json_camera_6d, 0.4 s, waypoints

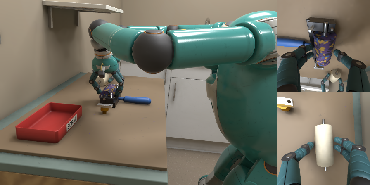R -168 -74 1128, -35 93 -11, -93 -36 -1, 53, tips 0 -36 146, 12 35 147, -12 35 147. L -115 -8 895, 3 81 59, -100 -2 8, 53, tips 0 35 145, 12 -35 147, -12 -35 147. Base. Camera 309, 7 -96 -29
{"right": {"position": [-0.168, -0.074, 1.128], "rotation": [0.048, -0.095, -0.994, -0.934, -0.357, -0.011], "gripper": 0.053, "thumb": [0.000, -0.036, 0.146], "index": [0.012, 0.035, 0.147], "middle": [-0.012, 0.035, 0.147]}, "left": {"position": [-0.115, -0.008, 0.895], "rotation": [-0.073, 0.590, -0.804, -0.997, -0.015, 0.079], "gripper": 0.053, "thumb": [0.000, 0.035, 0.145], "index": [0.012, -0.035, 0.147], "middle": [-0.012, -0.035, 0.147]}, "base": [0.000, 0.000, 0.000]}

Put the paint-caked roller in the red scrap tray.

{"right": {"position": [-0.168, -0.074, 1.128], "rotation": [0.048, -0.094, -0.994, -0.934, -0.357, -0.012], "gripper": 0.026, "thumb": [0.000, -0.011, 0.140], "index": [0.012, 0.014, 0.143], "middle": [-0.012, 0.015, 0.143]}, "left": {"position": [-0.115, -0.008, 0.895], "rotation": [-0.073, 0.590, -0.804, -0.997, -0.015, 0.079], "gripper": 0.026, "thumb": [0.000, 0.010, 0.139], "index": [0.012, -0.014, 0.142], "middle": [-0.012, -0.014, 0.142]}, "base": [0.000, 0.000, 0.000]}
